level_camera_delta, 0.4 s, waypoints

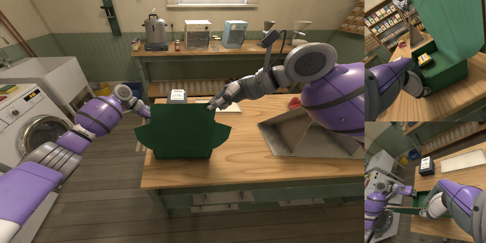R 83 233 291, -81 49 -32, -1 53 85, 4, tips 15 33 125, 16 61 125, 7 43 74, -10 40 66. L -111 448 371, 13 98 -13, -99 12 -4, 0, tips 15 -36 124, 17 -54 125, 7 -46 63, -10 -42 56. Base. Head 0 46. Camera 1373, 0 72 70, 100 0 0

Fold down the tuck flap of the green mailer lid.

R499511527465507508499t500497499i502492500m499500500r500500500 L499509499499500500500t502480492i503516493m500501500r500501500 B500500500 E500500
